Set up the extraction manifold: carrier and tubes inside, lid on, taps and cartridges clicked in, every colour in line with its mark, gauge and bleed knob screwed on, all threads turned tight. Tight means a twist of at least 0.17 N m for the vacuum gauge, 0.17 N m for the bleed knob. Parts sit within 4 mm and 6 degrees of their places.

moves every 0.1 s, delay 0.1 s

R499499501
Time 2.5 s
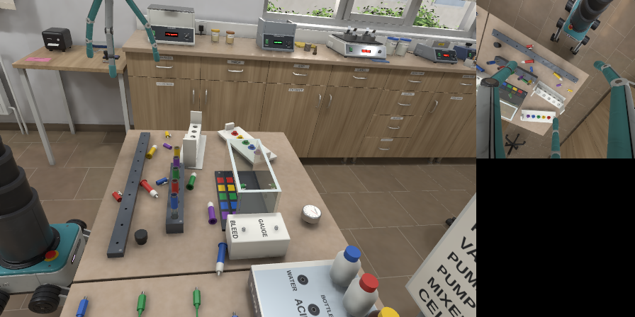C534 R428556425500600500483500599175t500404700i583548700m417548700e405465341

hold
R499500501e501499499
Re502497499
Re503494500
Re503491500
Re504489501
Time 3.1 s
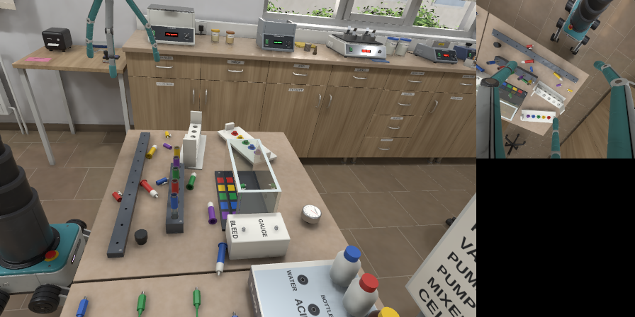C534 R428556425500600500484500599175t500404700i583548700m417548700e405463341

Re504486502
Re505485502
Re506484503
Re506483503
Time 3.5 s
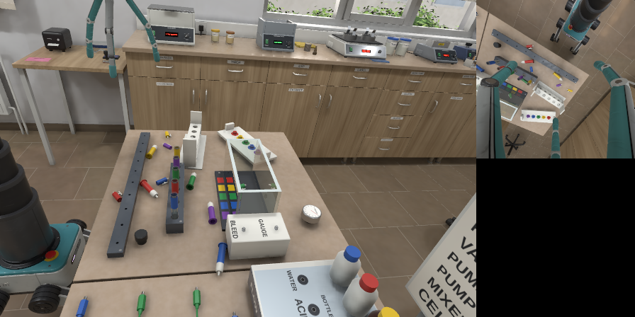C534 R428556425500600500484500599175t500404700i583548700m417548700e407457343

Re507483503
Re507482503
Re507482504
Re507482504
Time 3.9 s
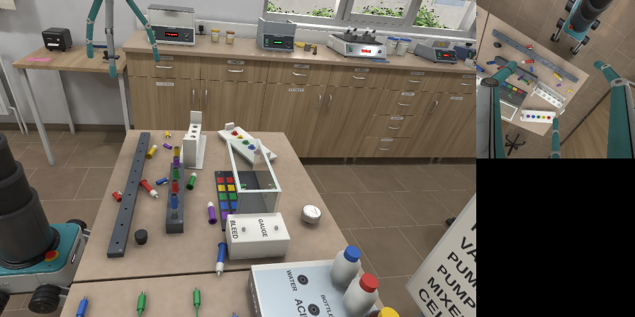C534 R428556425500600500484500599175t500404700i583548700m417548700e409451345

Re507484504
Re507486503
R498499501e506488502
Re505490501
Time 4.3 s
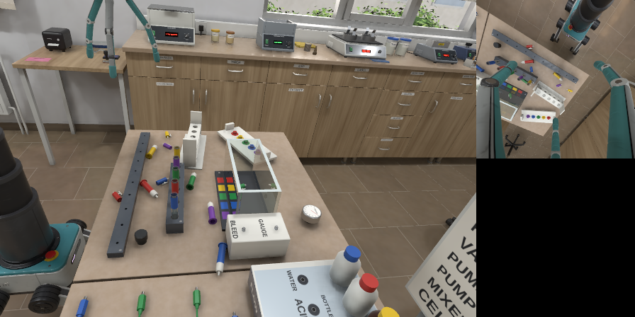C534 R428556425500600500484500599175t500404700i583548700m417548700e411446347

R499498501e504492501
Re503495500
hold
hold
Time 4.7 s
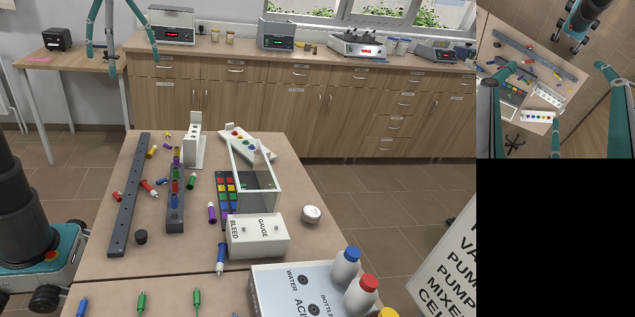C534 R428556425500600500484500599175t500404700i583548700m417548700e412443347

hold
hold
R499498501500499500500
R500499502500496500500e504506496
R503500505500492500500e509513494
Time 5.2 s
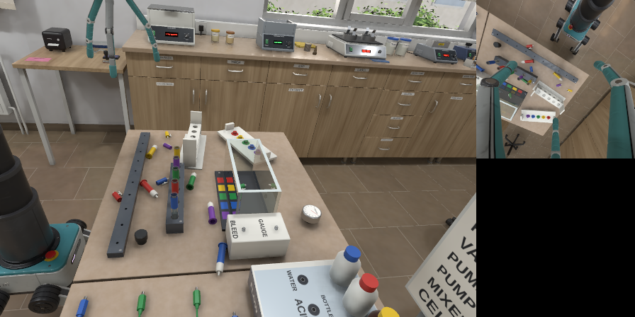C534 R428556425500600500482500598175t500404700i583548700m417548700e412443347

R507500507501487500500e514522492
R513501509502482499500e519531489
R518501508502477499500e522539487
R524502507502475498500e523546485
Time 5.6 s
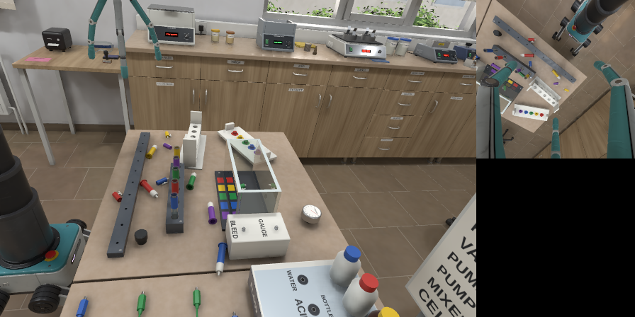C534 R432556428500600502464498593175t500404700i583548700m417548700e418452345

R530503503502474498500e523553482
R536505498502474497500e521558480
R541507490501476497500e517560477
R544510482500478497500e513562477
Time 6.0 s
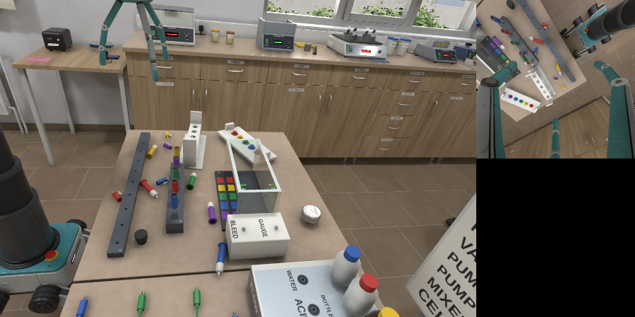C534 R444558428501600504438497578175t500404700i583548700m417548700e425470339

R544512475499481498500e509561478
R541515469498484499500e505557479
R537516465497487499500e501552479
R531516463497490500500e498544480
